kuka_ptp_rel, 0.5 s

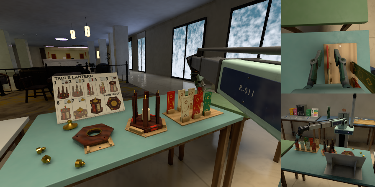R joints 35 94 193 192 -22 -79 57, 742 -585 145, 0 -45 -89, -100 0 0, 36. Torso joints 663. Camera 102 209 365, 87 -42 -26, -43 -90 -2

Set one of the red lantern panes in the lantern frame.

PTP_REL {A1 0.03, A2 -0.12, A3 0.0, A4 0.1, A5 -0.03, A6 0.15, A7 0.02}
GRIP(1.5)
